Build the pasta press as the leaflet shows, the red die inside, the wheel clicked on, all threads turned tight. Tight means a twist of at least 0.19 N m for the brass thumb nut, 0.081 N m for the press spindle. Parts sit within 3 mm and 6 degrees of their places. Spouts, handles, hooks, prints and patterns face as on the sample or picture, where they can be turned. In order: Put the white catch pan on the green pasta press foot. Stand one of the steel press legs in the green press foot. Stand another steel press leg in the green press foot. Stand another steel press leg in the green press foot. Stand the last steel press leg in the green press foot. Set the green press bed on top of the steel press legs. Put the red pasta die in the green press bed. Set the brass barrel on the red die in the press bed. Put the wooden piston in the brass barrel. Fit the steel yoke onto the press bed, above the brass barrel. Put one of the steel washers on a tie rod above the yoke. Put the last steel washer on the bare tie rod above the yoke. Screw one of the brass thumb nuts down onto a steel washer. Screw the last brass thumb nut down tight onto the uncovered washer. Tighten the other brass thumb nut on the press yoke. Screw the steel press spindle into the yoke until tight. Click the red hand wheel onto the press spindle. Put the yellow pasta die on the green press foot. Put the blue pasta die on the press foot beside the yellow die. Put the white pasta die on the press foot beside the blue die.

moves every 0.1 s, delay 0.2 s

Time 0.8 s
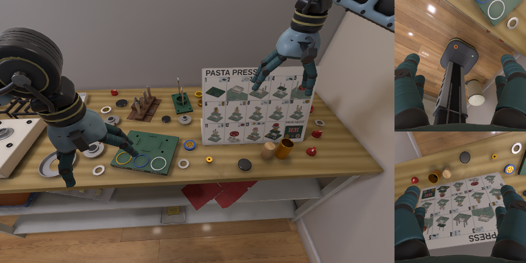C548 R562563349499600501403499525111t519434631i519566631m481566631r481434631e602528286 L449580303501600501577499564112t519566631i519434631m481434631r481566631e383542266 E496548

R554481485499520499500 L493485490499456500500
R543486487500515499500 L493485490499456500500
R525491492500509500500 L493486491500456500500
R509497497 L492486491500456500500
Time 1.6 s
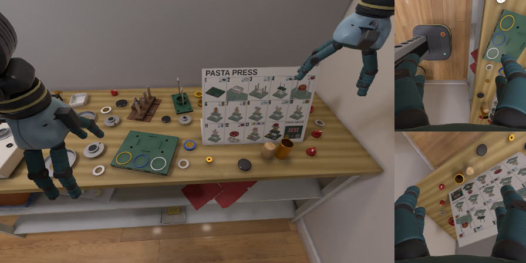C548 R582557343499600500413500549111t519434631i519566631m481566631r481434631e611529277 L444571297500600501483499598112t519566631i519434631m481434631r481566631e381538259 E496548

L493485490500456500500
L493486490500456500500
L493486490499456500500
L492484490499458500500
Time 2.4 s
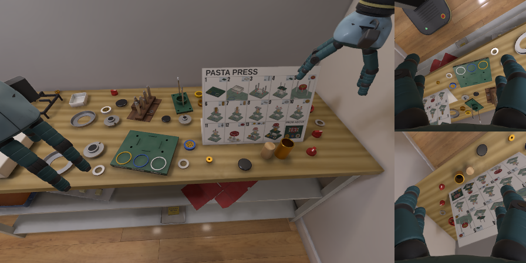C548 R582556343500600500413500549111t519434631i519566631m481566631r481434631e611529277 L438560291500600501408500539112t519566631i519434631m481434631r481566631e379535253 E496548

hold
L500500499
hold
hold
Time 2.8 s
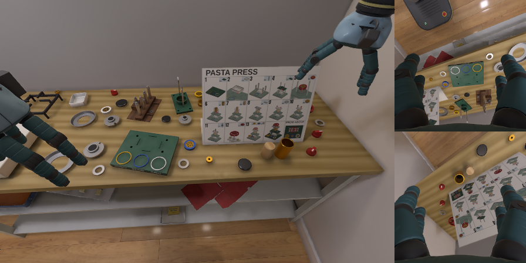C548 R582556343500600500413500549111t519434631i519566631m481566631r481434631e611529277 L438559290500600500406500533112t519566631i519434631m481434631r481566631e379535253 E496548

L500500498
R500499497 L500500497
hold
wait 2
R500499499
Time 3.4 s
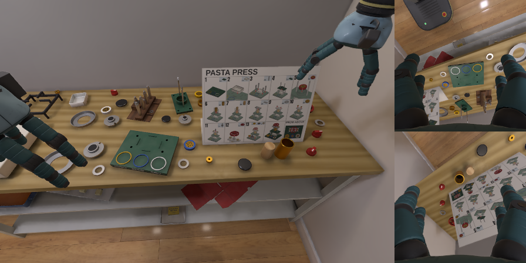C548 R582556343500600500413500549111t519434631i519566631m481566631r481434631e611529277 L438559290500600500406500534112t519566631i519434631m481434631r481566631e379535252 E496548

B501498502
B502491507
B504482515
B506473523
B508465531
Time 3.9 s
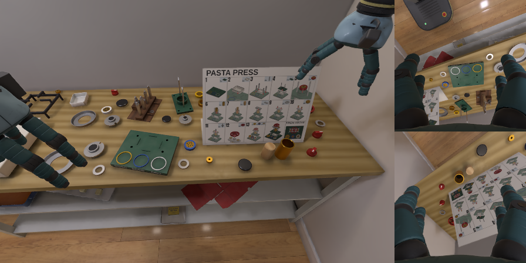C548 R583556343500600500413500549111t519434631i519566631m481566631r481434631e613529279 L438559290500600500406500534112t519566631i519434631m481434631r481566631e381535252 E496548

B510457537
B512450542
B514445547
B516441551
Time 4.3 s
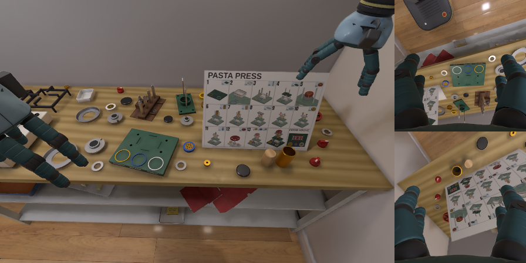C548 R583556343500600500413500549111t519434631i519566631m481566631r481434631e613529280 L438559290500600500406500534112t519566631i519434631m481434631r481566631e382535252 E496548

B517438554
B517435556
B517434557
B517435557
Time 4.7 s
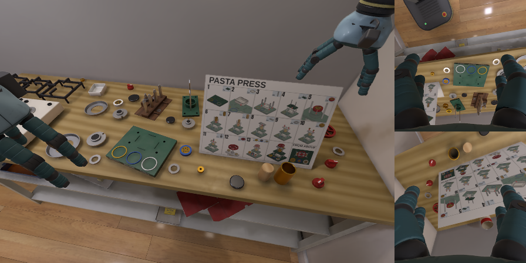C548 R582556343500600500413500549111t519434631i519566631m481566631r481434631e613529281 L438559290500600500406500534112t519566631i519434631m481434631r481566631e382535251 E496548

B517437555
B516439553
B515443549
B513449544
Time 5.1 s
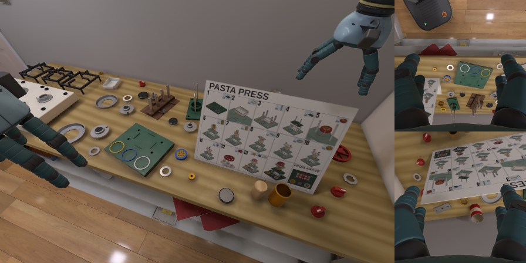C548 R582556343499600500413500549111t519434631i519566631m481566631r481434631e612529281 L438559290500600500406500534112t519566631i519434631m481434631r481566631e381535251 E496548

B511455538
B509462533
B507470526
B505479519
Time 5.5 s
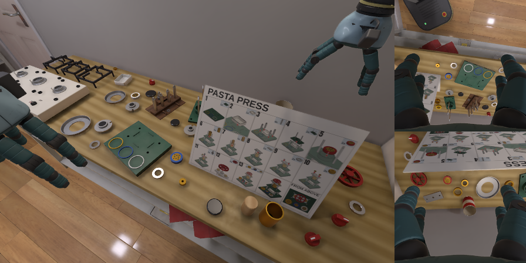C548 R582556343499600500413500549111t519434631i519566631m481566631r481434631e611529279 L438559290500600500406500534112t519566631i519434631m481434631r481566631e379535251 E496548

B503488511
hold
hold
hold
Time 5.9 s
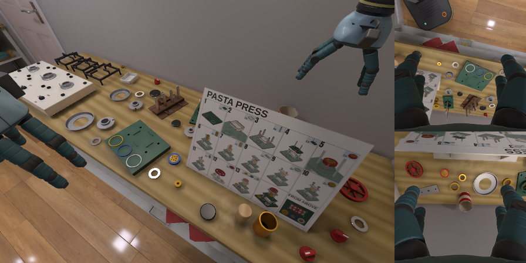C548 R582556343499600500413499549111t519434631i519566631m481566631r481434631e610529277 L437559289500600500406500534112t519566631i519434631m481434631r481566631e378535252 E496548

hold
hold
R502506498500502500500
R502510497500503500500
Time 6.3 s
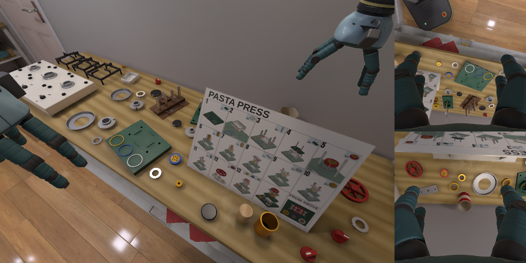C548 R583556343500600500413500549111t519434631i519566631m481566631r481434631e611529278 L438559290500600500406500534112t519566631i519434631m481434631r481566631e379535253 E496548

R501509496500503500500
hold
hold
hold
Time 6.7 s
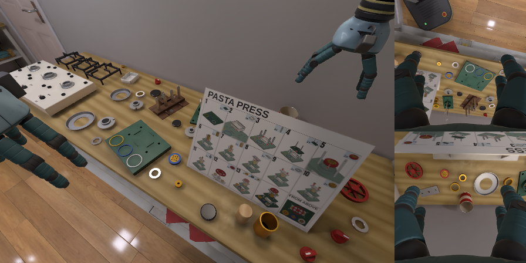C548 R583559342500600500414500552111t519434631i519566631m481566631r481434631e612530276 L438559290500600500406500534112t519566631i519434631m481434631r481566631e379535252 E496548

hold
hold
R496500491500491500500 L490506505500502500500t500494500i500506500m500506500r500494500
R492500483500481500500 L478514513500505500500t500488500i500512500m500512500r500488500
R490499480500469500500 L466522519500510500500t500488500i500512500m500512500r500488500
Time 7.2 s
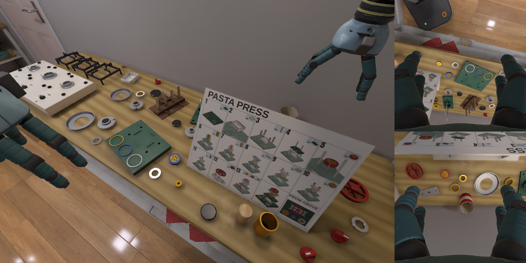C548 R583559342500600500413500550111t519434631i519566631m481566631r481434631e612530276 L437559290500600500406500534112t519564631i519435631m481435631r481565631e379536252 E496548

R491499482500462500500 L458527522500514500500t500497500i500505501m500505501r500495501
R492500484500458500500 L454531521500517500500t500486502i500523502m500523502r500477502
R493500486500457500500 L451533519501518501500t500495501i500507501m500507501r500493501
R493500486500457500500 L451534514501518501500t500483500i500525499m500525499r500474499
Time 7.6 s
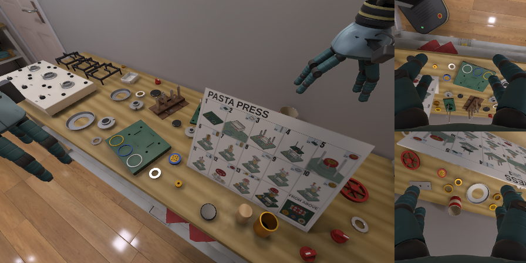C548 R580559336500600500401500511111t519434631i519566631m481566631r481434631e615532274 L425568298501600499412501547087t519552632i519449633m481449633r481551633e376543247 E496548

R493500486500457500500 L450535509501518501500t500499499i500501499m500501499r500499499
R493500485500457500500e503501496 L450535502501517501500t500507498i500489498m500489498r500511498
R493500485500457500500e503500495 L450536496501518501500t500511499
R493500485500457500500 L451536490501518501500
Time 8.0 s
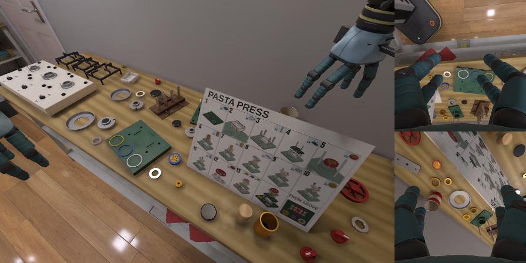C548 R577559331500600500408500460111t519434631i519566631m481566631r481434631e616534272 L408580302501600500424501565070t519545632i519459633m481459633r481541633e374549238 E496548

R493500486500457500500 L452537484501518501500
R493500486500457500500 L454535478501518501500
R494500486499457500500 L456535473500518501500e506516460
R494500486500457500500 L459533468500518501500
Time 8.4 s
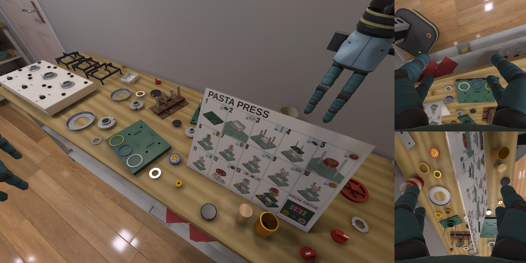C548 R574559327500600500440500420111t519434631i519566631m481566631r481434631e617534271 L391592298501600500440500580087t519552631i519448631m481448631r481552631e374554225 E496548

R494500486500457500500 L462532464500517501500
R494500486500457500500 L464531460500516501500
R494500486500457500500 L468528461500514501500
R494500486500457500500 L478519472500510500500
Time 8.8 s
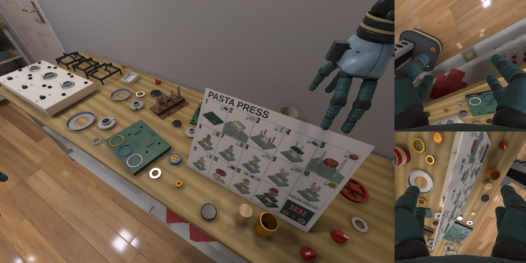C548 R572560323500600500488500401111t519434631i519566631m481566631r481434631e618536270 L377604287501600500457500590088t519552631i519448631m481448631r481552631e377560211 E496548

R494500486500457500500 L490509485
R494501486500457500500e502500496
R494501486500457500500
R494500486500457500500
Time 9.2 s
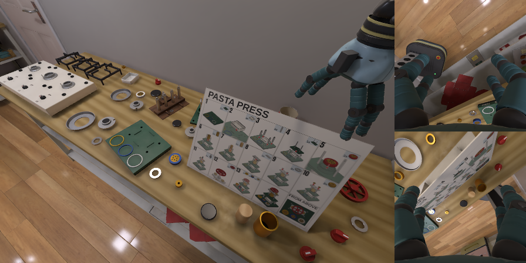C548 R570560318500600500539500408111t519434631i519566631m481566631r481434631e619537269 L372609280501600500466500594088t519552631i519448631m481448631r481552631e380561204 E496548

R493499485500457500500
R493500485500457500500
R494500486500457500500 L500499499
R494500486499457500500
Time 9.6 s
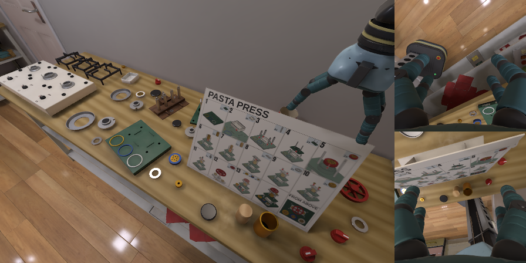C548 R567560314500600501579500439111t519434631i519566631m481566631r481434631e620537268 L372609280501600500465500594088t519552631i519448631m481448631r481552631e380561204 E496548

R494500486499457500500
R494500486500457500500e501500498
R494500486500457500500e501499497
R494500486500457500500
